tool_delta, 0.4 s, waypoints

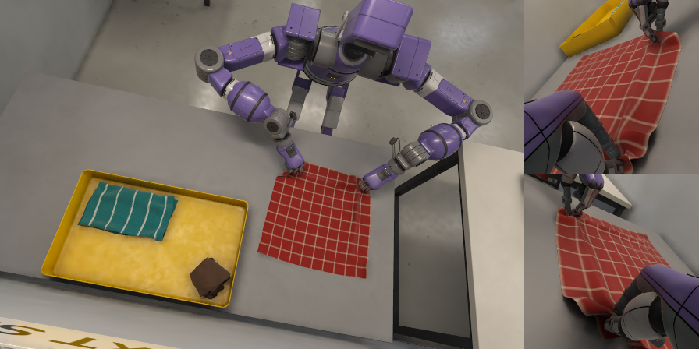R 239 1065 449, 5 100 -6, 62 -7 -78, 0, tips 17 57 121, 15 71 125, 6 46 64, -10 43 56. L 514 1067 388, -6 100 -4, 84 8 53, 0, tips 14 -38 123, 17 -52 124, 7 -45 63, -10 -43 56. Base. Camera 1882, 11 93 36, 99 -12 0

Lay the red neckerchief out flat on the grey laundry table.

R501498502498500500535t499457504i500514500m500498510r500497509 L500504501501499500541t500532501i498467502m500501511r500502510 B500500500
